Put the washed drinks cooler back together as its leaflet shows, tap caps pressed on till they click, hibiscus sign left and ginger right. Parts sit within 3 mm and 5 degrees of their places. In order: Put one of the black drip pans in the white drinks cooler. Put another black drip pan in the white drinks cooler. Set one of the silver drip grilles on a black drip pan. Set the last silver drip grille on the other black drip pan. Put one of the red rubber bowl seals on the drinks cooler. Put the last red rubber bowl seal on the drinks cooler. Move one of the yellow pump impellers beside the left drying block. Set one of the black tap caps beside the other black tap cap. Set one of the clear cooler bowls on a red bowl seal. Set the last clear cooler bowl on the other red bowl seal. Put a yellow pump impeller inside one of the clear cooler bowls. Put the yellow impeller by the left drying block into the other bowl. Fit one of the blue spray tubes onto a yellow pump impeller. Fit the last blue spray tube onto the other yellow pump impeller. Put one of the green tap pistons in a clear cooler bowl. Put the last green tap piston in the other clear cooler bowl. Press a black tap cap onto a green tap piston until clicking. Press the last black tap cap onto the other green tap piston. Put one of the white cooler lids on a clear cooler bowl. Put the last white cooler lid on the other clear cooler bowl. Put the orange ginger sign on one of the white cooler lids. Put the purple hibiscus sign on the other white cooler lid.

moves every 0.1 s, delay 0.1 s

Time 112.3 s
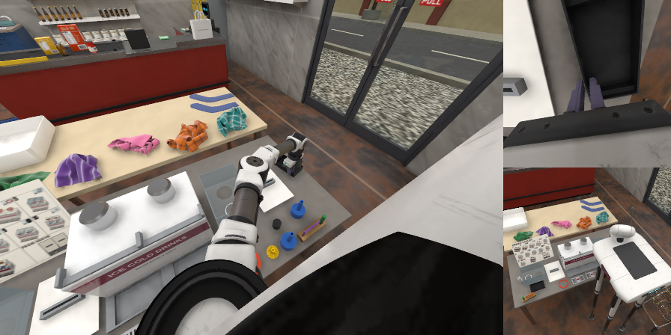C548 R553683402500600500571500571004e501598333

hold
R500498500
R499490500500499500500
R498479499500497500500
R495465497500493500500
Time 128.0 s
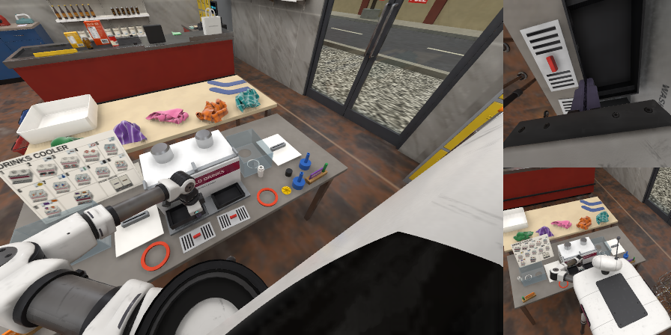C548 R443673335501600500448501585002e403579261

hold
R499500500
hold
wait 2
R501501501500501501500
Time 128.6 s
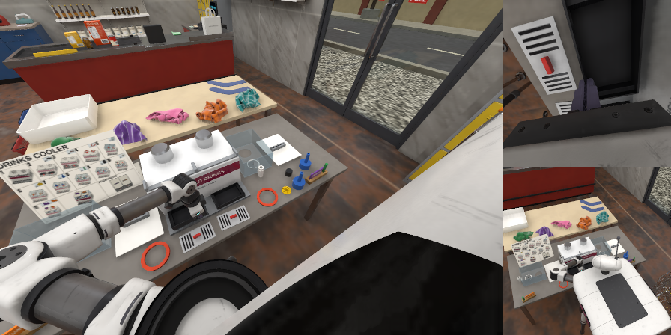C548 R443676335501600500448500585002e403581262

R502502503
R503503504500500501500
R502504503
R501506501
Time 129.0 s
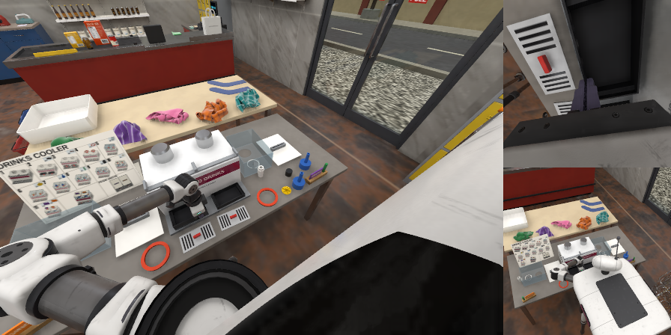C548 R444677337500600500448500586002e404582263

R501507500
R501508500
R500508500
hold
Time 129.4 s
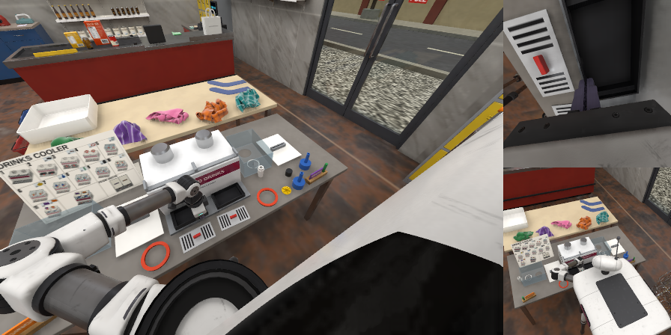C548 R444680337499600500448500586002e404584264

hold
R500501500500500500540
R500501500500500500540
R500501500500500500540
R500501500500500500540
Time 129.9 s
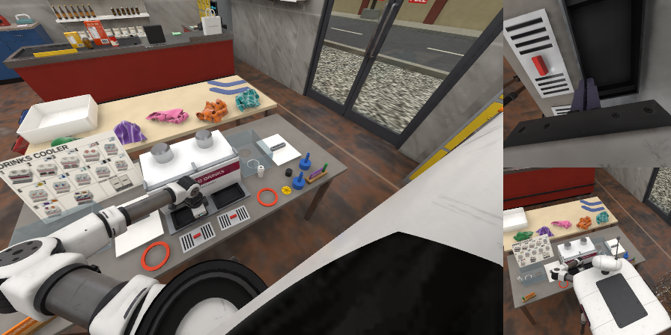C548 R444681337500600500448500586017e404584265

R500500500500500500531
R500500500
hold
hold
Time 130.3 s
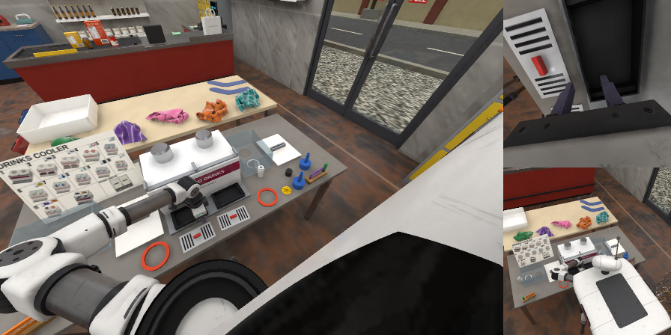C548 R444681337500600500448500586048e404584265

R500498500
R500489500
R500480500500502500500
R499476496500512501500
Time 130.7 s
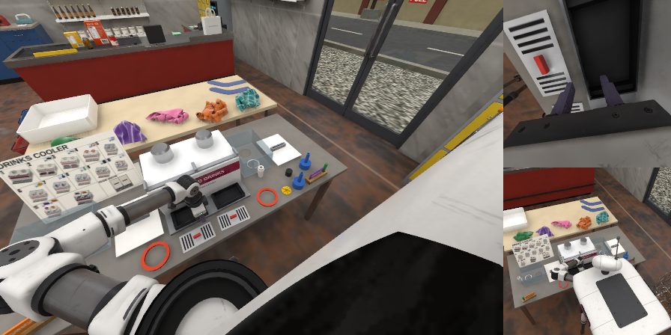C548 R444678337500600500449500586048e404583264

R499477491499524503500e498481495
R499483488498530504500
R499491485498532503500
R498497484499532503500
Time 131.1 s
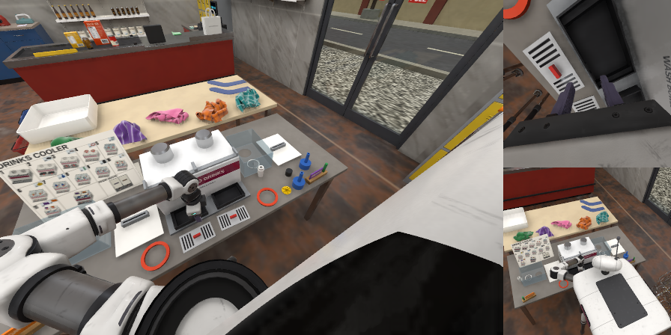C548 R443670333495600499480500598048e403575262

R498499484500532503500
R498501485500532503500
R498502485500532503500
R498503485501531503500
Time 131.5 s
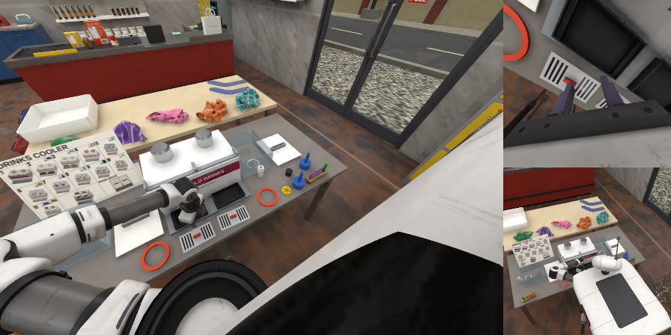C548 R442670327491600503527500596048e403569259

R499503485502532503500
R499504485502532503500
R499505484502531503500
R499509484502529502500
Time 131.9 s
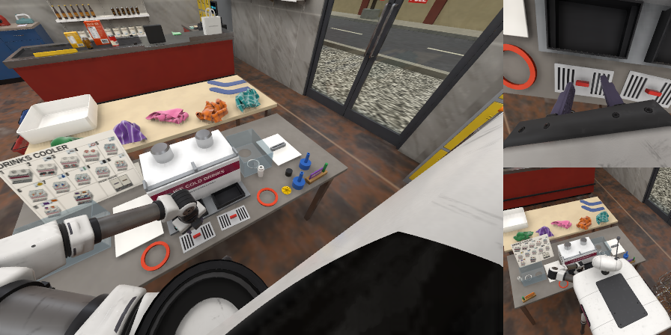C548 R442671321490599510567499574048e403564254

R499511486502526502500
R500508491501516501500
R500503497500506500500
hold
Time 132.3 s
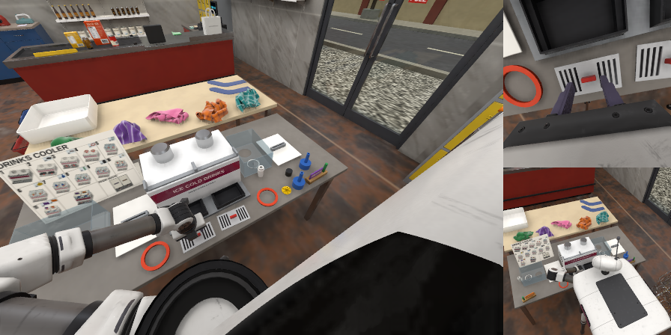C548 R442674316491598515586500551048e403561249

R500500500
R500501500
R500508501
R501516502
R501520501
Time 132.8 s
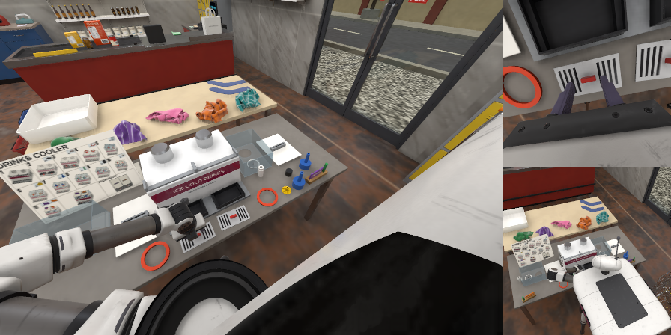C548 R442676316491598515586500551048e403562250

R500517500500499501500
R500510500
R500504500500500500500
hold
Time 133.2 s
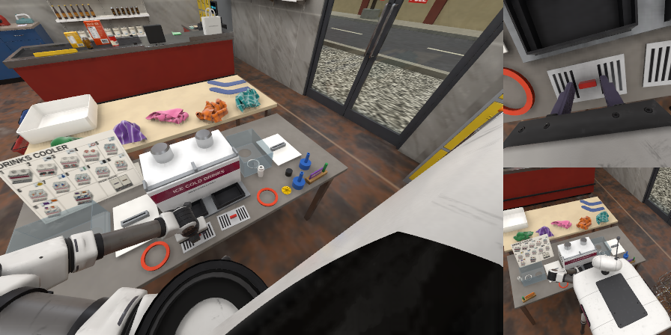C548 R442682316491598515586500551048e402569252

hold
R500499500500500500460
R500500500500500500460e500503498
R500500500500500500460
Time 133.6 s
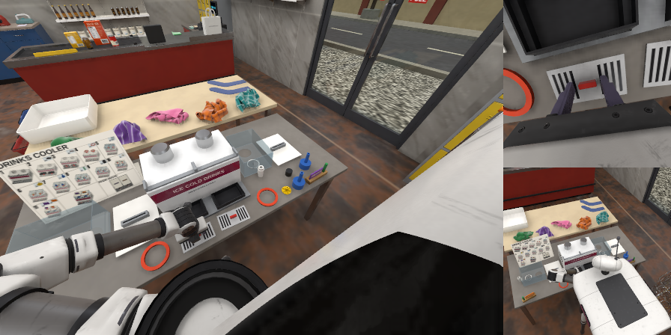C548 R442683316491598515586500551048e402569251

R501500500500500500460
R500499500500500500468
hold
R500498500
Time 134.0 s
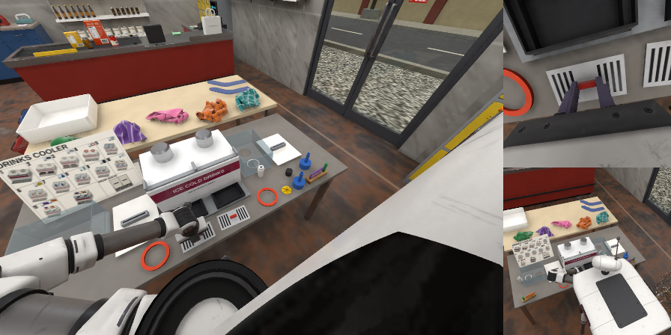C548 R442682316491598515586500551031e402569251

R500488501
R499476503
R495468509
R491466517
